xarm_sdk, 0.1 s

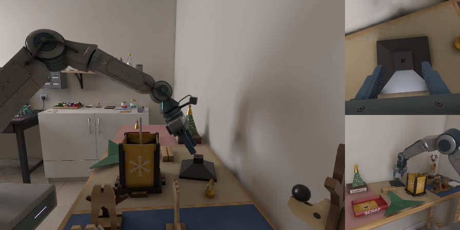R 656 241 90, 53 -8 -84, -14 -99 0, 60. Camera 579 -365 327, 0 98 -20, 100 0 3
arm.set_servo_cartesian([656.1, 240.7, 89.8, 179.7, -32.5, -8.1])
arm.set_gripper_position(461)

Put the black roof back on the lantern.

arm.set_servo_cartesian([657.6, 240.7, 87.2, 179.7, -32.5, -8.2])
